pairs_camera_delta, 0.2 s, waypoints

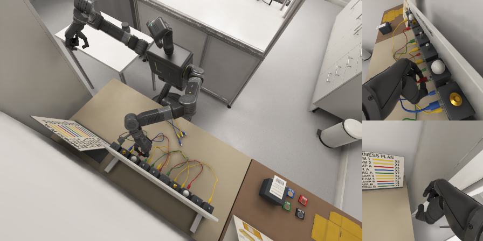R -543 -382 917, 3 65 76, -91 34 -26, 13, tips 17 27 106, 17 66 108, 6 44 74, -10 40 66, -21 39 59. L -229 191 962, -34 62 70, -85 -52 5, 2, tips 17 -34 106, 18 -57 108, 6 -45 63, -10 -44 55, -22 -41 51. Base. Camera 1105, 9 -44 -89

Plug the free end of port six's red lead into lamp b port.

R: position x=+0 y=+0 z=+0 grip=-1 thumb thumb_x=+0 thumb_y=+0 thumb_z=+0 index index_x=+0 index_y=+0 index_z=+0 middle middle_x=+0 middle_y=+0 middle_z=+0 ring ring_x=+0 ring_y=+0 ring_z=+0 little little_x=+0 little_y=+0 little_z=+0 | L: position x=-1 y=+2 z=-1 rotation rx=-0.1 ry=+0.0 rz=+0.0 grip=-2 thumb thumb_x=+3 thumb_y=-18 thumb_z=-10 index index_x=+4 index_y=+17 index_z=-12 middle middle_x=+0 middle_y=+0 middle_z=+0 ring ring_x=-1 ring_y=+0 ring_z=+0 little little_x=+0 little_y=+0 little_z=+0 | base forward=+0 left=+0 turn_left=+0.0
